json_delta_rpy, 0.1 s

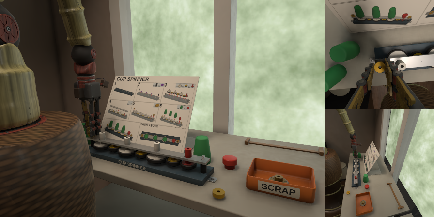R 408 55 84, 0 0 -100, -28 -96 0, 27. Camera -302 -488 338, 92 33 -21, 33 -94 -4

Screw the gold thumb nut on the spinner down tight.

{"arm": {"rotation": {"roll": -0.1, "pitch": -0.1, "yaw": -10.9}, "grip": 0.13}}
